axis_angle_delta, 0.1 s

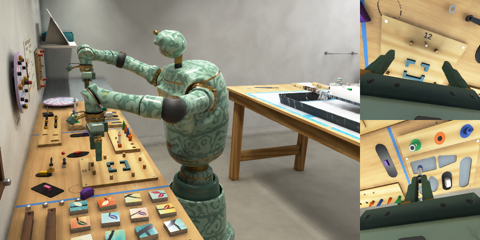R 502 -319 180, 0 0 -100, -9 -100 0, 9. L 567 281 89, 0 0 -100, 0 -100 0, 110. Base. Camera 753 1453 557, -39 -88 -28, -92 40 3

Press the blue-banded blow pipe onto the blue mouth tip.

right position: 1.6 -6.5 0.1; rotation: -0.92 -0.40 -0.01 0.7; gripper: 0.0
left position: 0.0 0.0 0.0
base: 0.0 0.0 0.0
